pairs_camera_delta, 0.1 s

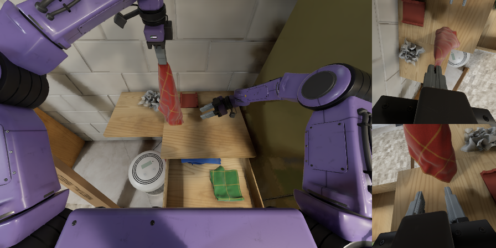R 94 -59 681, -83 33 45, 0 -81 58, 41. L -85 -232 447, 0 40 92, 0 92 -40, 2. Base. Head 0 54. Camera 1530, 0 -58 -81

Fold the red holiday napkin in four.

R: position x=+0 y=+0 z=+0 | L: position x=+0 y=+0 z=+0 grip=-2 | base forward=+0 left=+0 turn_left=+0.0 | head pan=+0.0 tilt=-0.1
